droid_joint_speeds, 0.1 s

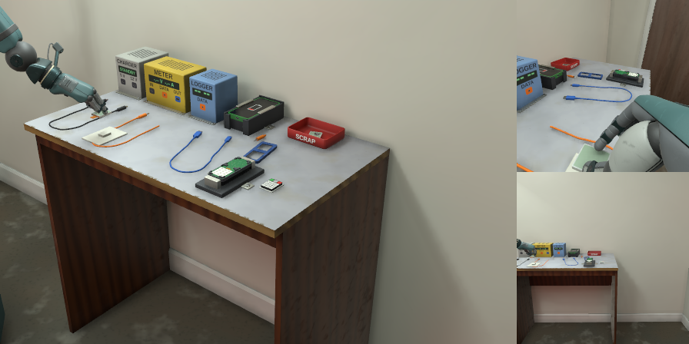R joints -46 47 101 -18 50, 492 507 883, -8 59 -81, 99 15 0, 9, tips 15 28 124, 16 60 125, 7 44 67. Torso joints 636. Base. Camera 1935 -286 1538, -64 61 -47, 69 72 0

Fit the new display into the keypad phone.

[0.01, 0.03, -0.04, 0.02, 0.00, 1.00, 0.000, 0.000, 0.000, 0.000, 0.000, 0.000, 0.000, 0.000, 0.000, 0.000, 0.048, 0.000, 0.04]
